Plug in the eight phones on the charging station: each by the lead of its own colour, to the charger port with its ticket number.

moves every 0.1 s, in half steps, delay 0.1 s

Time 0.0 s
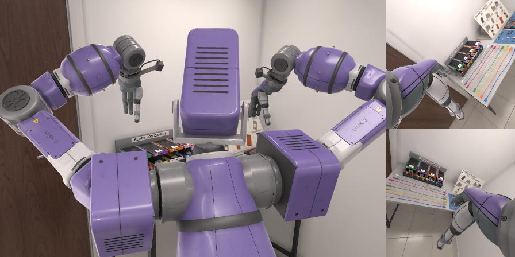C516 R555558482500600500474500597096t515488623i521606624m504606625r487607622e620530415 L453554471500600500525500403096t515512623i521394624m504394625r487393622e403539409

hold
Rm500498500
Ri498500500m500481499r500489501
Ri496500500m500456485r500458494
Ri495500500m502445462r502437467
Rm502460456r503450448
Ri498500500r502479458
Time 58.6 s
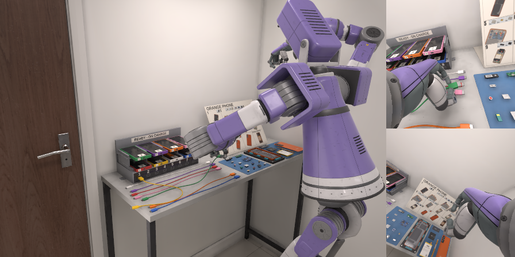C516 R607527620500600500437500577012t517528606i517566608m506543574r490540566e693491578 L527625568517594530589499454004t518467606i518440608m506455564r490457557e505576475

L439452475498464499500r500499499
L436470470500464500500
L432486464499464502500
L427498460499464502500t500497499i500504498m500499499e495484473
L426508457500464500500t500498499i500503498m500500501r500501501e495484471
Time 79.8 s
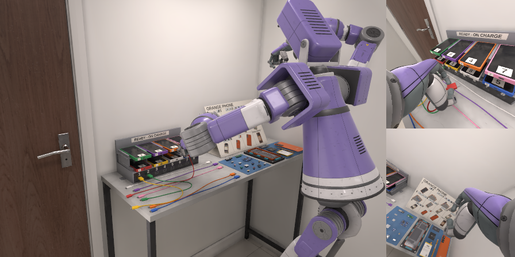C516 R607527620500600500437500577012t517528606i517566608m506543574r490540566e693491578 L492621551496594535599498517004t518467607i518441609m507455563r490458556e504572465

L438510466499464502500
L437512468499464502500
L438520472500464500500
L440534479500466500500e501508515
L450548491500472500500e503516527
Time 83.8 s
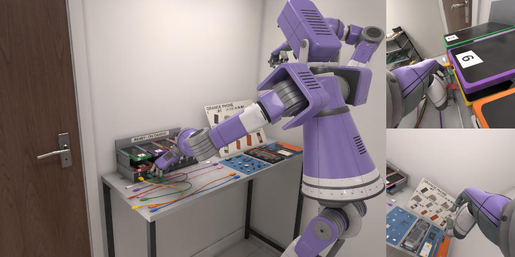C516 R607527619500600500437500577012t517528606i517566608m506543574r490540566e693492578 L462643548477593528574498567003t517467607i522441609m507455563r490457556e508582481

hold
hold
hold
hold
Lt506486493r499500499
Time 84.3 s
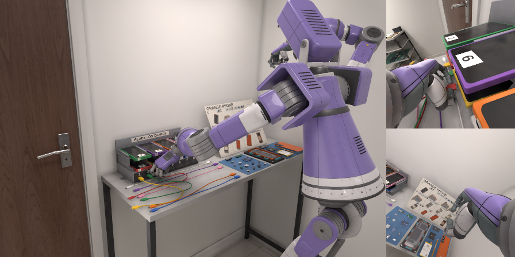C516 R607527619500600500437500577012t517528606i517566608m506543574r490540566e693492578 L462643548477593528574498567003t517467607i522441609m507455563r490457556e508582481

hold
hold
L495500507500498500500
L495500509500496500500
hold
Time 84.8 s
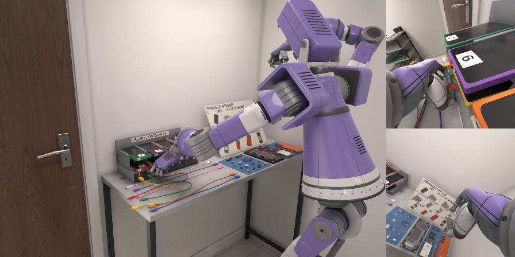C516 R607527619500600500437500577012t517528606i517566608m506543574r490540566e693492578 L462643548477593527573498568004t518467607i522441609m507455563r489457555e509582482

L495498507
hold
hold
hold
hold
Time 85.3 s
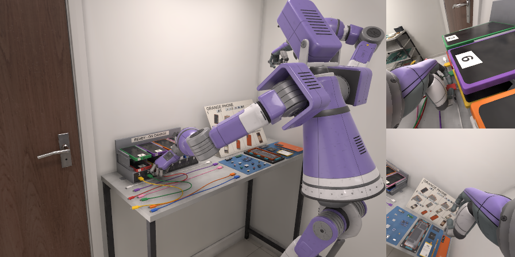C516 R607527619500600500437500577012t517528606i517566608m506543574r490540566e693492578 L462643548477593527573498568004t518467607i522441609m507455563r489457555e509582482

hold
hold
hold
hold
L497500501500506500500
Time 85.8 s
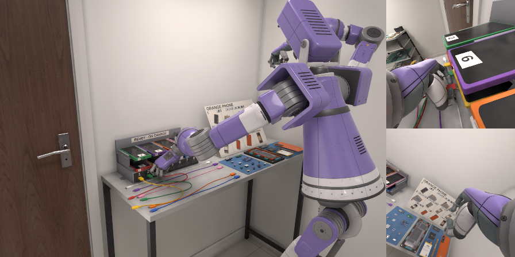C516 R607527619500600500437500577012t517528606i517566608m506543574r490540566e693492578 L462643549477593527574498568003t518467607i522441609m507455563r489457555e509582482

L502500494500510500500
L507502492t505485492
L508502490500502500500
L506500494
hold
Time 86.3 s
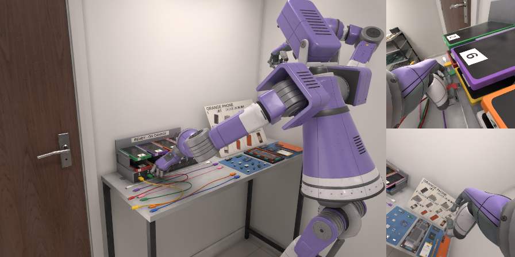C516 R607527620500600500437500577012t517528606i517566608m506543574r490540566e693492578 L463643547478593528576498564004t521467607i522442609m507455563r489457555e508582478

hold
hold
L497496501503498503500
L497494503506498506500
L496496505505498504500
L495500507
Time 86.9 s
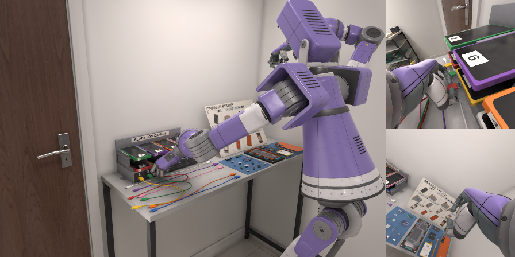C516 R607527619500600500437500577012t517528606i517566608m506543574r490540566e693492578 L462642548475592531576498566004t521467607i522442609m507455563r489457555e508582478

L495500509500496500500
L495498507500494500500
hold
L496500505
hold
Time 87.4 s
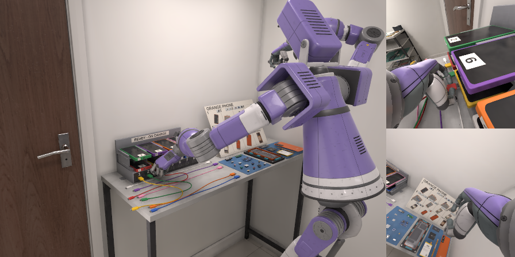C516 R607527619500600500437500577012t517528606i517566608m506543574r490540566e693492578 L462642548475592530574498568004t521467607i522442609m507455563r489457555e509582480

hold
hold
hold
hold
hold
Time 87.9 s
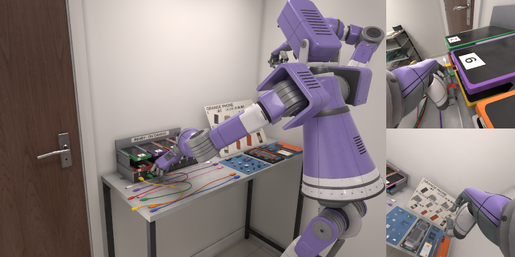C516 R607527619500600500437500577012t517528606i517566608m506543574r490540566e693492578 L462642548475592530574498568004t521467607i522442609m507455563r489457555e509582480

hold
hold
L498500506500498500500
L495500507500496500500
hold
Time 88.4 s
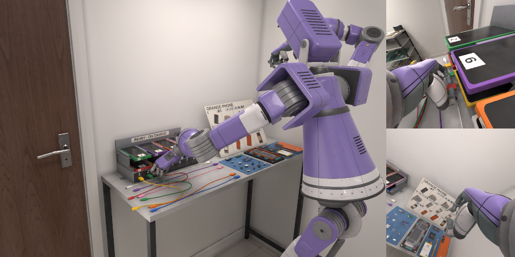C516 R607527619500600500437500577012t517528606i517566608m506543574r490540566e693492578 L462642549474592530573498569004t520467607i522442609m507455563r489457555e509583480

hold
hold
L498502506
hold
hold
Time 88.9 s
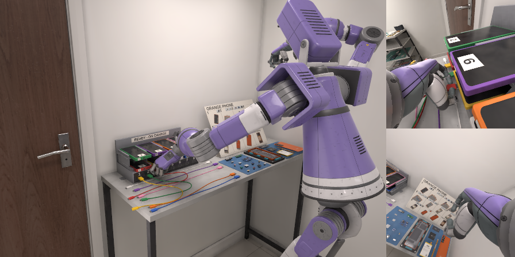C516 R607527619500600500437500577012t517528606i517566608m506543574r490540566e693492578 L461642549474592530572498569004t521467607i522442609m507455563r489457555e509583481

Lt503483491i500517489
L498500506500498500500t503478487i501521485
L497502508i502521485
L495502507500496500500t503477486i503520486
L493500508500496500500i504520487e497494514
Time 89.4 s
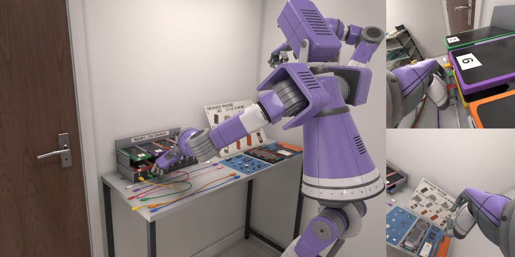C516 R607527619500600500437500577012t517528606i517566608m506543574r490540566e693492578 L462642549473592529571498570004t522468607i518442609m507455563r489457555e509583482

L490500509500496500500
L490500509500494500500
L493502508
L493500508500496500500
L493500508
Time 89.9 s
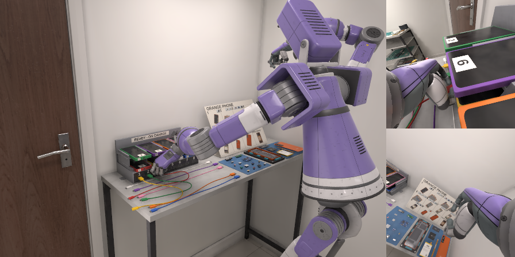C516 R607527619500600500437500577012t517528606i517566608m506543574r490540566e693492578 L460642551472592528568499573004t522467607i518442609m507455563r489457555e509582485

L493500508502498501500
hold
L494502504
hold
hold
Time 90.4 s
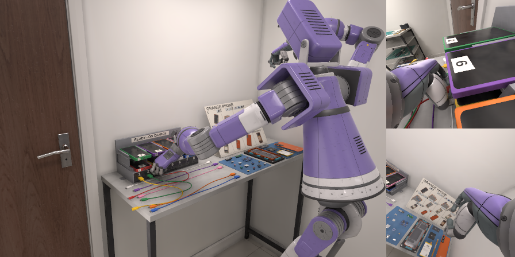C516 R607527619500600500437500577012t517528606i517566608m506543574r490540566e693492578 L460642551472592528568498574004t521467607i518441609m507455563r489457555e509582486

Lt502478486i505520486
hold
L497502501
hold
hold
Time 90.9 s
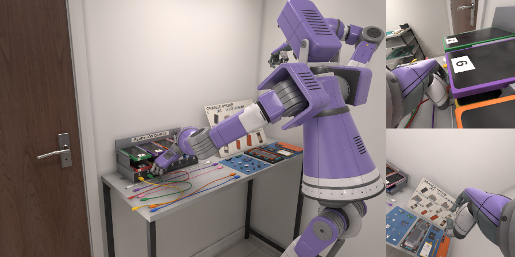C516 R607527619500600500437500577012t517528606i517566608m506543574r490540566e693492578 L460642551472592528568498573004t521467607i518441609m507455563r489457555e509582485

hold
L500500500
Lt501478486
hold
hold
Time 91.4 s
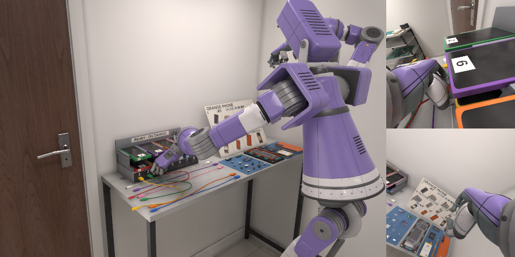C516 R607527620500600500437500577012t517528606i517566608m506543574r490540566e693492578 L460642551472592528568498574004t522467607i518442609m507455563r489457555e509582485

hold
L497502501t500487493i503512493
L497502503t500499499i500501499
L496500505t500501500i499499500
Lt501502500i499498500
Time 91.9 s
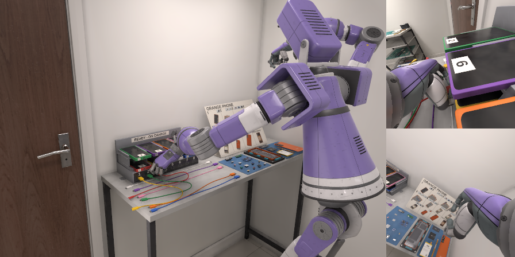C516 R607527619500600500437500577012t517528606i517566608m506543574r490540566e693492578 L460642551472592528568498574004t520467607i518441609m507455563r489457555e509582486

Lt501503501i499498500
Lt501505501i499497500
Lt502507502i499496500
Lt502506501
Lt503505501
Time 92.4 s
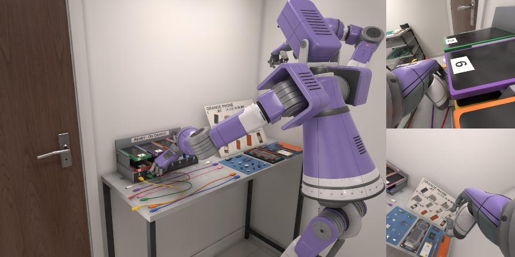C516 R607527619500600500437500577012t517528606i517566608m506543574r490540566e693492578 L460642551472592528568498574011t520472607i518436609m507455563r489457555e509582485

hold
L499500502499504497500t504504501
L499500502497510497500
L503502497495516496500
L510506491494518494500
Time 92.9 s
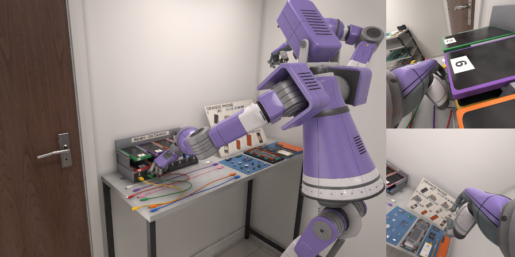C516 R607527619500600500437500577012t517528606i517566608m506543574r490540566e693492578 L461642550476593528574499568015t523476608i518436609m507455563r489457555e509582484

L515510480496514494500t502500500
L521512471t499496500
L519510475t498495500
L508506488t497496499i500499499m500501504r500501503
Lt496498499i500500499m500501507r500501505
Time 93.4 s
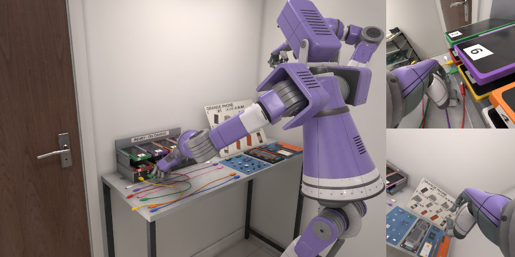C516 R607527619500600500437500577012t517528606i517566608m506543574r490540566e693492578 L464645545479594528577498564011t522472607i518436609m507456564r489457556e508582477

L500500500m500501507r501501505
Lt497499500m499500506r501501505
Lm499500504r500501505
Lm500500503r500501504
Lr500501503
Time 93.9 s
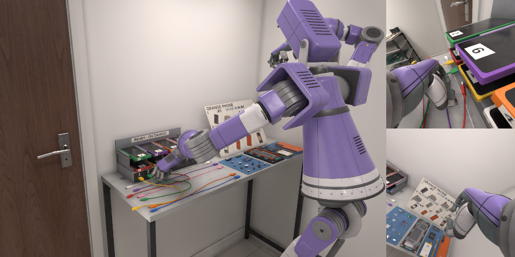C516 R607527619500600500437500577012t517528606i517566608m506543574r490540566e693492578 L464645545479594528577498564009t518470607i518436608m506457573r490459565e508582477

Li500502500
L499500502t500495500i501505500
Li501505500
L497500501i501505500
L497500501i500504500
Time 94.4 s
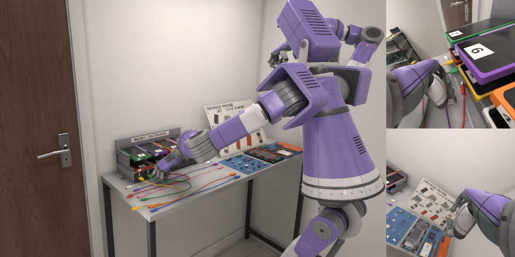C516 R607527620500600500437500577012t517528606i517566608m506543574r490540566e693492578 L464645546479594528577498564002t518466607i519441608m507457574r490460566e508582477

L499500504
L499500504t500498500
L497500503500498500500t500501499i500501499
L496500505500494500500t500497497i501505497m500500499r500500499
L493500508500490500500t500499500i500500499m500500501r500500501
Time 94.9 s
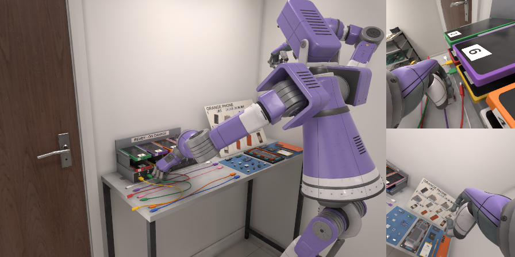C516 R607527619500600500437500577012t517528606i517566608m506543574r490540566e693492578 L463645547479594527575498566000t518464606i519445607m507457574r490460566e509582479

L492500510500486500500t500498499i500502499m500499500r500500499
L492500510500484500500t500500501i500497501m500499501r500500501
L492500510500484500500i500498501
L492498510500488500500
L492500510498490499500
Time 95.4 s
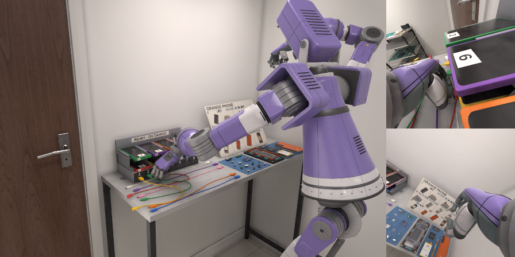C516 R607527620500600500437500577012t517528606i517566608m506543574r490540566e693492578 L461644549476594524566498575000t518463606i519443607m507456574r490460566e510583486

L495500507498492499500
hold
hold
hold
hold
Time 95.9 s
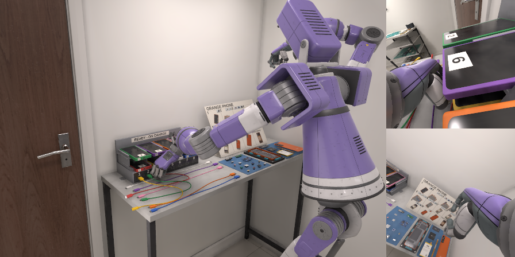C516 R607527619500600500437500577012t517528606i517566608m506543574r490540566e693492578 L460644550475594523563498577000t518463606i519443607m507456574r490460566e511583489

hold
hold
hold
hold
hold
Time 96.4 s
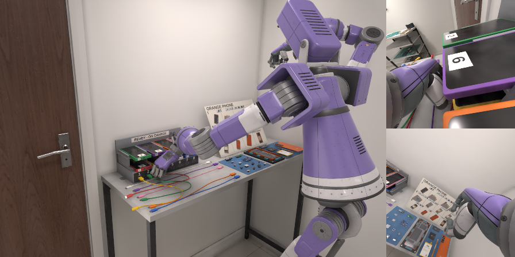C516 R607527619500600500437500577012t517528606i517566608m506543574r490540566e693492578 L460644550475594523563498577000t518463606i519443607m507456574r490460566e511583489

hold
hold
hold
hold
hold
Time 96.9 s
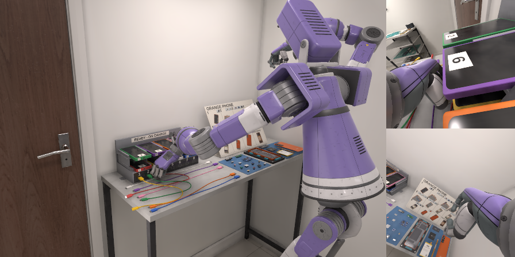C516 R607527619500600500437500577012t517528606i517566608m506543574r490540566e693492578 L460644550475594523563498577000t518463606i519443607m507456574r490460566e511583489

hold
hold
hold
hold
hold
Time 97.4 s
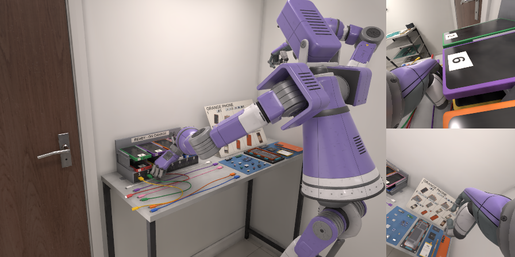C516 R607527619500600500437500577012t517528606i517566608m506543574r490540566e693492578 L460644550475594523563498577000t518463606i519443607m507456574r490460566e511583489

hold
hold
hold
hold
hold
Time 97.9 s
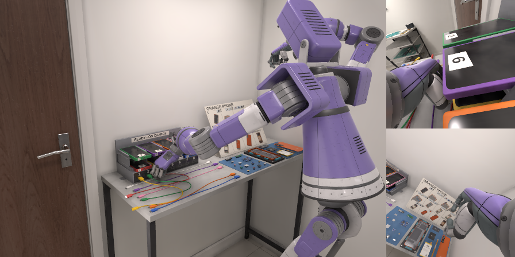C516 R607527619500600500437500577012t517528606i517566608m506543574r490540566e693492578 L460644550475594523563498577000t518463606i519443607m507456574r490460566e511583489

L510492491500504500500t499502500i499498500
L522484480502510501500t500508501i499492500e487490457
L527482476502522501500t500509500i499491500
L530486481500530500500t500507500
L529490485498532499500
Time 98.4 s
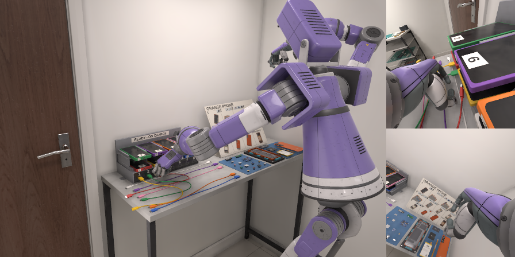C516 R607527619500600500437500577012t517528606i517566608m506543574r490540566e693491578 L467641546479594527576498565011t518472606i518434608m507456574r490460566e508581478

L526492486498530499500
L520494490500522500500
L513496494500514500500
L505498498
L501498498501502498500
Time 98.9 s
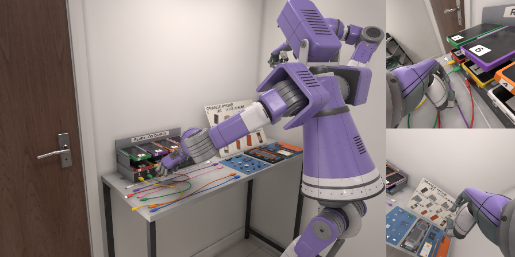C516 R607527619500600500437500577012t517528606i517566608m506543574r490540566e693492578 L471639543483594529585499553012t517472606i518434608m507456574r490460566e507579469

hold
L500500500500500500500
hold
L501500503500498500500t500497500i500503500
L507502509500490500500t500498500i500501500r500500499
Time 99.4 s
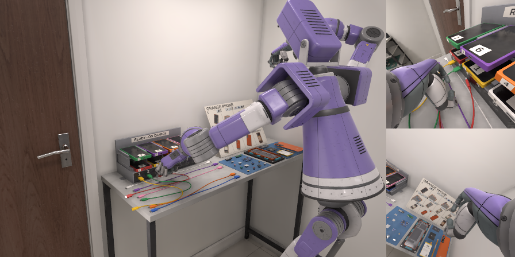C516 R607527619500600500437500577012t517528606i517566608m506543574r490540566e693491578 L471639544483594530584498554010t517471606i518435608m507456574r490460566e507579469

L517504519498482499500t501494498i501506498m500501498r500500498
L522506529499474497500t500497500i500503500m500501500r500500499
L525506532499470497500t500496498i500505498m500500499r500500499
L529508533497468497500t500502501i500500501m500500501r500500501
L529508533496466499500t500500499i500502500e519516574
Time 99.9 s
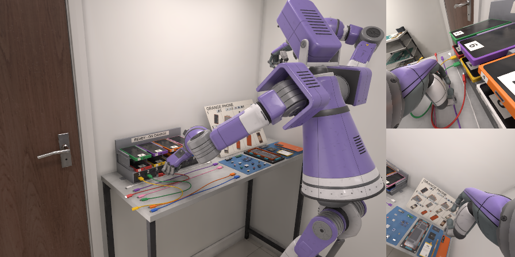C516 R607527620500600500437500577012t517528606i517566608m506543574r490540566e693491578 L477641550479595524570498572003t518467605i518440606m507457573r490460565e511585484

L527508533496468499500t500495498i501507498m500500498r500500498
L524510529497472497500t500500501i500499501m499500500r500500501
L517516523499480497500r500500501
L511526517500484500500m500500502
L505528510500490500500
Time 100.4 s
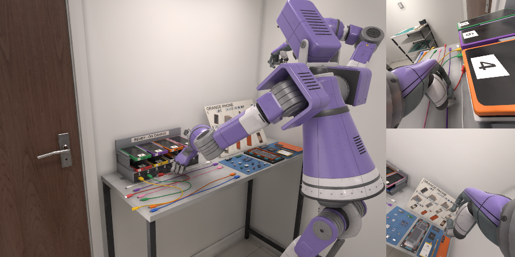C516 R607527620500600500437500577012t517528606i517566608m506543574r490540566e693492578 L482645557475596516551498586004t518467606i518439608m506457574r490460566e517588499

L502524507500496500500
L499514502
L500504500500500500500
hold
hold
Lt500495500i500505500
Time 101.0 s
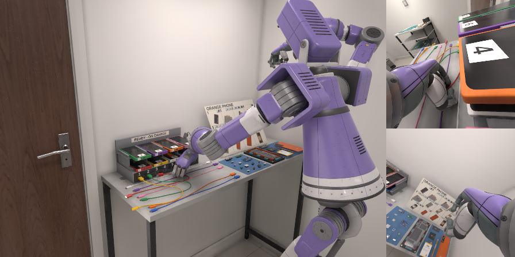C516 R607527619500600500437500577012t517528606i517566608m506543574r490540566e693492578 L482648558475596516549499587005t518467606i518439608m506457574r490460566e518589501

hold
hold
Li501505500
Li501505500
Lt500499500i501505500
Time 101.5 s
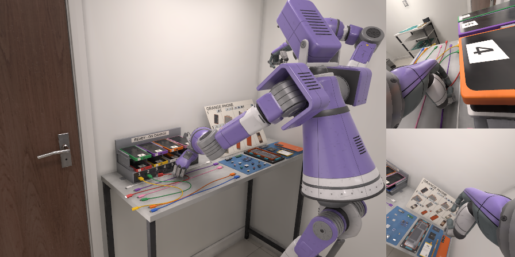C516 R607527619500600500437500577012t517528606i517566608m506543574r490540566e693492578 L482648558475596516549499587000t518463606i519445608m507457574r490460566e518589501

Lt500498500i501505500
Lt500496500i501505499
Li500505499
Lt500498499i500501499
Lt500496498i500505497m500500499r500500499
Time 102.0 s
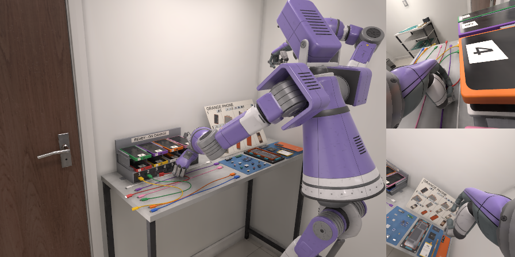C516 R607527620500600500437500577012t517528606i517566608m506543574r490540566e693492578 L482648558475596516549498587000t518461607i519447609m507457574r490460566e518589501

Lt501493496i501508495m500500497r500500497
Lt501490494i502511493
Li502510494m500500497r500500497
Lm500500497r500500497
Lm500500497
